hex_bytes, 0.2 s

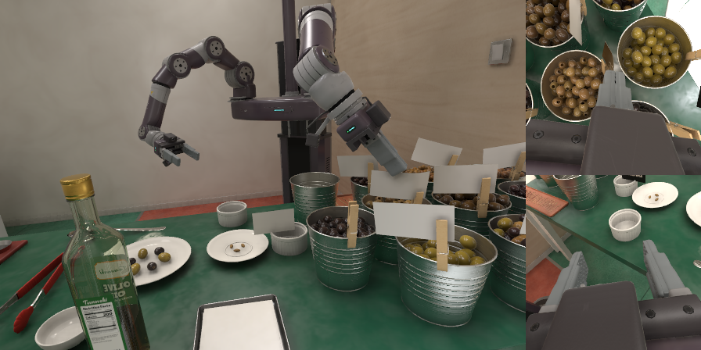R -273 209 945, 73 34 -59, -63 1 -78, 68. L 230 152 500, 60 78 -19, -50 17 -85, 0. Camera 376, -2 29 96, 100 7 0

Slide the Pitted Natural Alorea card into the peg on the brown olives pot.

80080080080080080046D7BF804846800800800FFE
